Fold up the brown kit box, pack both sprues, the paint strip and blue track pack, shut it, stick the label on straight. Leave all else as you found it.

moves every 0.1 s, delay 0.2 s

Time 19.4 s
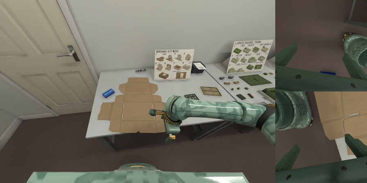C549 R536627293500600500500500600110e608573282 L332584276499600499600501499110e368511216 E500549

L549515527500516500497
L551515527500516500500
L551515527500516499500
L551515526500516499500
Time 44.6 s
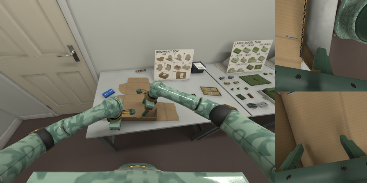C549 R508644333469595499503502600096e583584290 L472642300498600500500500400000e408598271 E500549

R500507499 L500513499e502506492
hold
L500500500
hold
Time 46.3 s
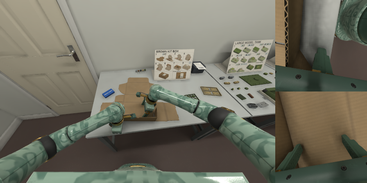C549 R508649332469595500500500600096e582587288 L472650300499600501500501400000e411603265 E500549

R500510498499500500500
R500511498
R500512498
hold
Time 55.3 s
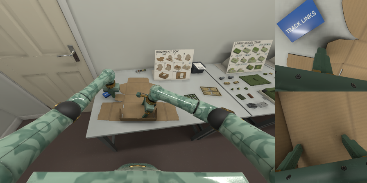C549 R509650333469595500500500600096e582587288 L453645360499600501600501502000e429584293 E500549

L518488501
L520489501
L522492501
L524495501500501496500
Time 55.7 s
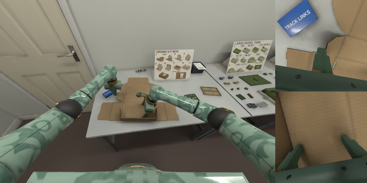C549 R509650333469595500500500600096e582587288 L457638361499600500600501502000e431583294 E500549

L524499501500501494500
L524503501500500493500
L524505501500500493500
L524507501500500493500
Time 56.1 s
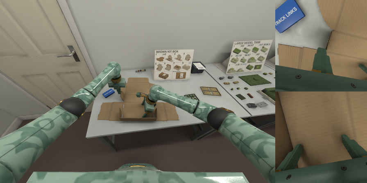C549 R508650333468595500500500600096e582588289 L467634361504600500600496501000e435582296 E500549

L523510501500500493500
L521514501501500492500
L519518501501500492500
L516520501500500493500
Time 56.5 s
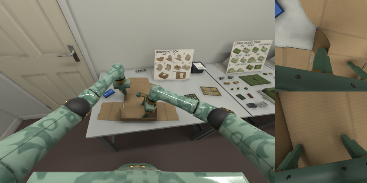C549 R508650333468595500500500600096e582587288 L477637361514599500599486501000e440582295 E500549

L512519501500500494500
L507515501500500495500
L503509501
L496493501500500502500
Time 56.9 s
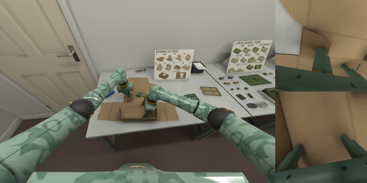C549 R508650333468595500500500600096e582587288 L484644361523597501597477501000e443583295 E500549

L488476501500500506514
L480467502500500511500
L476467504500500514518
L476474511503500514500
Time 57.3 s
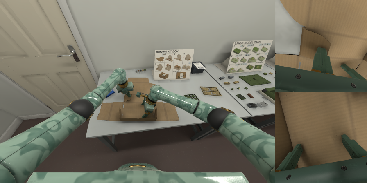C549 R508650333468595500500500600096e582587288 L483642361523597501597477501012e442583295 E500549

L479485516505499512500
L486502514504499508500
L494516508502500504500
L498520504
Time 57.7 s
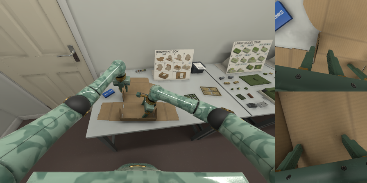C549 R508650333468595500500500600096e582587288 L473631365504600505600496501030e440579297 E500549

L500519502501500500503
L500511501
L500504501
L500501501
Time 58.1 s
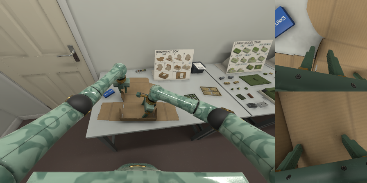C549 R508650333468595500500500600096e582587288 L472639366500600507600500501031e442579297 E500549

hold
hold
hold
L500501501500500500497
hold
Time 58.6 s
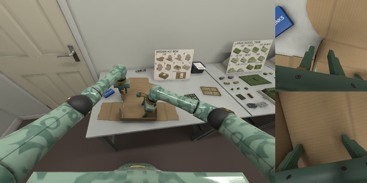C549 R508650333468595500500500600096e582587288 L472640366500600508600500501033e442579297 E500549

L500500501499500500497
hold
L500501501500500500497
hold
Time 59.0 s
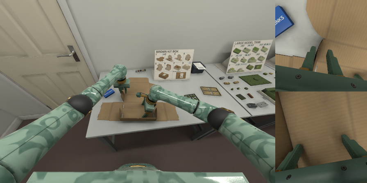C549 R508650333468595500500500600096e582587288 L472639367500600507600500501027e442579297 E500549

L499501501500500500497
hold
L500500501500500500497
hold
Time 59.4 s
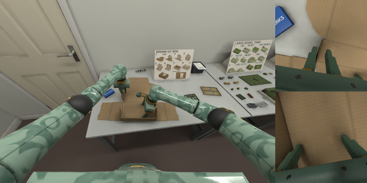C549 R508650333468595500500500600096e582587288 L472640366500600508600500501021e442579297 E500549

L500501500500500500497
hold
L500501501500500500497
hold
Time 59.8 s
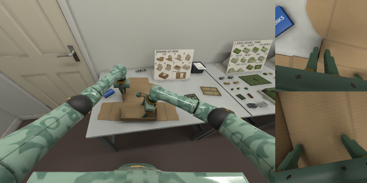C549 R508650333468595500500500600096e582587288 L472640366500600508600500501015e442579297 E500549

L500501501499500500497
hold
L500500501500500500497
hold
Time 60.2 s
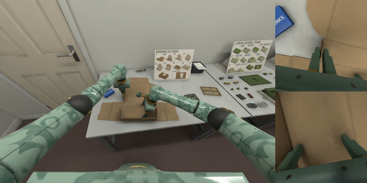C549 R508650333468595500500500600096e582587288 L472640366500600507600500501008e442579297 E500549

hold
hold
L499500501500500500497
hold
L499500501500500501500
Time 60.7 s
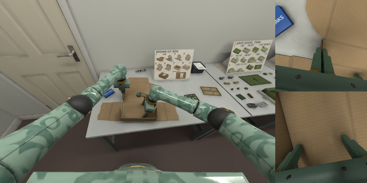C549 R508650333468595500500500600096e582587288 L472640366500600507600499501003e442579297 E500549

L499500501500500501507
hold
hold
hold
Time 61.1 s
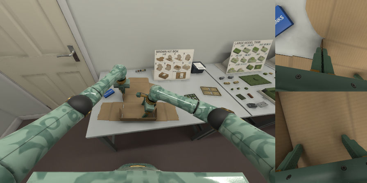C549 R508650333468595500500500600096e582587288 L472640366501600507600499501002e442579297 E500549

hold
L499498499501500501500
L499496496502500501500
L499494492502501500500
L499493488503500500500e482512492
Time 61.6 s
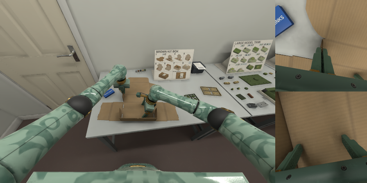C549 R508650333468595500500500600096e582587288 L471639366500600509600500501002e441580296 E500549

L500493485503500500500
L500494482503501500500
L501496480503501500500
L501499477504501501500
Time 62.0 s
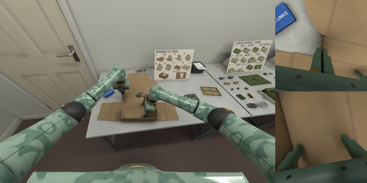C549 R508650333468595500500500600096e582587288 L471636362500599516600500502003e433586292 E500549

L501503476504501500500
L501506476503501500500
L501510478503501501500
L502513479503501501500
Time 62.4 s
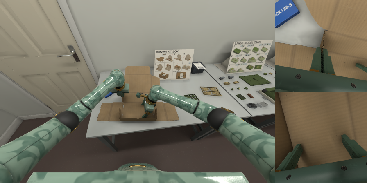C549 R508650333468595500500500600096e582588288 L471634353500597525600499502003e426593285 E500549

L501516480503501500500
L501518482503501500500
L501519485503501500500
L501518488502501500500
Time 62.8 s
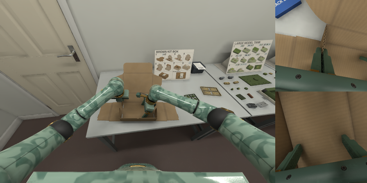C549 R508650333468595500500500600096e582588289 L471636345500594533600500502003e421598278 E500549

L501518491502501500500
L501517493502501500500
L501515495
L501513497500501500500
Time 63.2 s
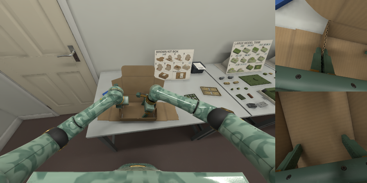C549 R508650333468595500500500600096e582588289 L471640340500592540600499502003e417602272 E500549

hold
L501507501499501501507
hold
hold
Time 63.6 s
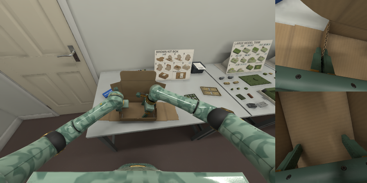C549 R508650333468595500500500600096e582588289 L471643338500591542600499501003e416603270 E500549

hold
hold
R501502499499501499476 L500503502500500500500
R502491498499501499460 L500501501
R504474497498502499460 L500500501500500500500
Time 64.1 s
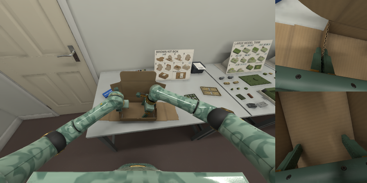C549 R508650333468595500500500600096e582588289 L471644338500591542600500501003e416603270 E500549

R508458497498504498460 L501500499
R514455495498508496464 L501500499501500500507
R519456495498512496490
R529468496497519497500
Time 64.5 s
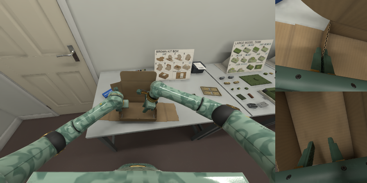C549 R510642332470595499502501600034e586583290 L471643337500591542600499501003e416603269 E500549

R538482498497527498500
R543491499497530498500
R546492499497532498493
R545493498497532499500
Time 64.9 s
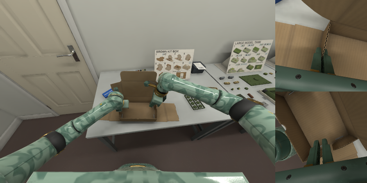C549 R520626330475597503525504597007e597574289 L472643337500591542600499501003e416603269 E500549

R546495499497532500500
R547502503498531502500
R547510507500530505500
R548517510501530509500
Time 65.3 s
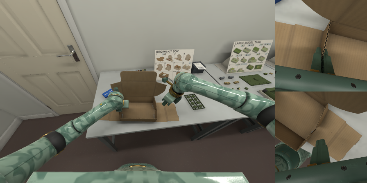C549 R542623330480597511572507569000e612568281 L472643337500591542600499501002e416603269 E500549

R548522513502529511500
R548525514503528511500 L499500500500500498500
R543525513503525511500 L498500500500500496500
R528528508502516510500 L498500500500500494500
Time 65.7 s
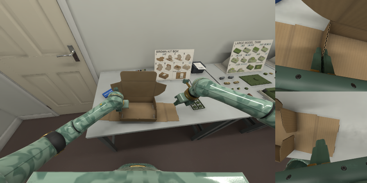C549 R563630334476595522594517530000e623568267 L472643337500591542600499501002e416603269 E500549

R511529503501507508500 L498500500500499494500
R501527501501502506500 L498500500500499494500
R498522500501499504500 L499501500501500495500
R498513500500499502500
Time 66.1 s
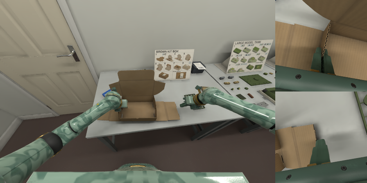C549 R576642338469590531595531506000e625570260 L471643337506590542600492502003e413603267 E500549

R499504500500500501500 L500500500500500499500
L500500500
hold
hold
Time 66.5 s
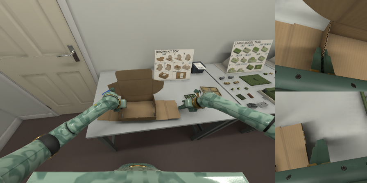C549 R576648339465588531593535506000e624574260 L470643337510590543599488501003e412603266 E500549

hold
hold
R499499499
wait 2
R500500500
hold
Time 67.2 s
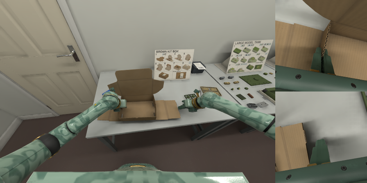C549 R575648338465588531593535506000e624574260 L470643337510590542599488501003e412603267 E500549

R499499498
R499497494501501500500
R494493494501502499500
R484488497500500497500
R481480500499499497500
R485471501
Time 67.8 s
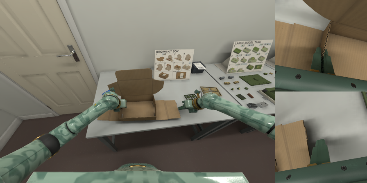C549 R574646337466588532594535505000e625573259 L470643337510590543599488501003e411603267 E500549

R487467500
R484466500 L502500499500501500500
R479469501500500500500 L503500499500501502500
R477476501501500499500 L503500499500501503500
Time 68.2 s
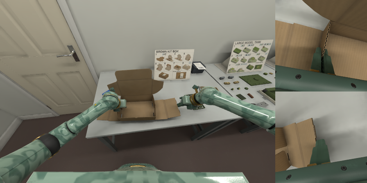C549 R568635337468589531595532505000e625570261 L470643337509590543599489502003e412603266 E500549

R474481500501501499500 L504500499500501504500
R470484500500501499500 L504500499500501505500
R466485501500501496500 L504501499500501505500
R464487501500502493500
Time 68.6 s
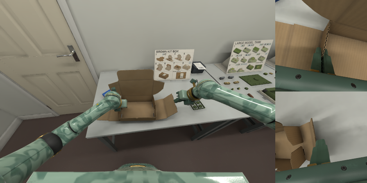C549 R558624337470590533595530505000e624568265 L470643337504590542600494502003e414603268 E500549

R461488501500502491500 L502501499500501501500
R461489501500502489500
R462492500500502488510
R465498500500502487500
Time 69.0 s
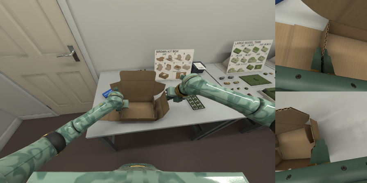C549 R543618337479592534598521502000e614570277 L471643337500590543600499502003e416603269 E500549

R473503500500501489529
R485507500500501492500
R492512500500501496525
R495517500
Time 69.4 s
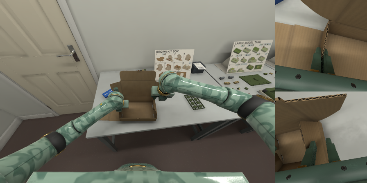C549 R529617337497594534600503499035e598570291 L472643337500590543600499502003e417603269 E500549

R498520499500500500519
R501523499
R502519499
R502510499
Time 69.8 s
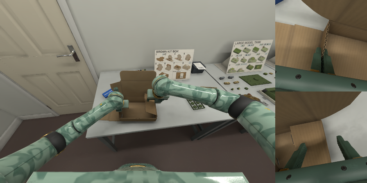C549 R526624337501594534600499498079e593573292 L471643337500590543600499502003e416603269 E500549

R501504499
hold
hold
L500501500500500500515
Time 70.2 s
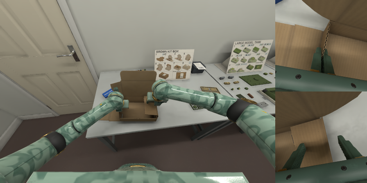C549 R526628337501594534600500498079e593576291 L472643337500590543600499502002e416603269 E500549

L500498500
L500485494496500500500
L500472487491501500505e503496509
L500468485489504502500e503493513
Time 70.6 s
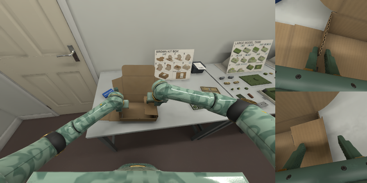C549 R526629337501594534600500498078e593576291 L471643337500590543600499502017e416603269 E500549

L500470487489509503514
L500479491491518504500
L500488496493526506516
L499494499493530506500
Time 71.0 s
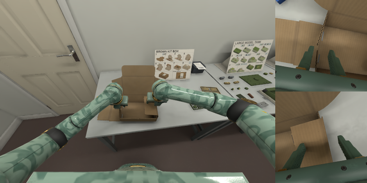C549 R526628337501594534600500498079e593576291 L471631331501596529600501495036e417601273 E500549

L499496499493531506516
L499496499494531506500e500492509
L499495499495531506515e502493508
L498495500495532506500e502493508
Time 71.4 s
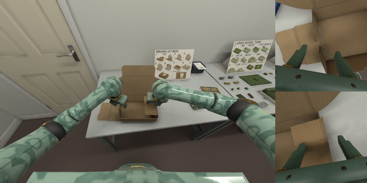C549 R527628337501594534600500498078e593576291 L471627330503598519588507453069e416596278 E500549

L498497500494532505513e503493508
R500500500 L499499501494531504500
L499502503495532503511
L499504504495531502500
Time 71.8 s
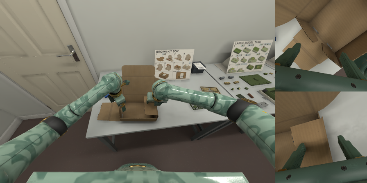C549 R527629337501594534600500498078e593576291 L471626330501600510554508416096e417593282 E500549

L499506503495528501500e508502501
L499508502497519501500e508506498
L500510500499510501500
L500506500500504500500
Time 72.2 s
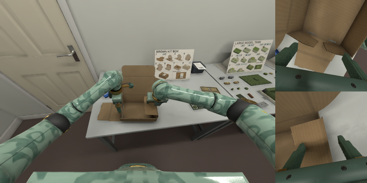C549 R527629337501594534600500498078e593576291 L470628332501600502510502401107e419592283 E500549

L500502500500501500500
hold
L500499500500500500500
hold
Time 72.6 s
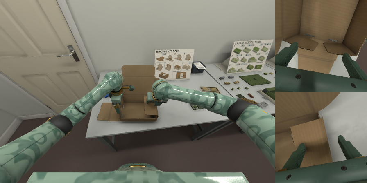C549 R526628337501594534600500499078e593576291 L470630332500600500501500400107e421594282 E500549

L499500500
L500502499
L500504499
L500504500
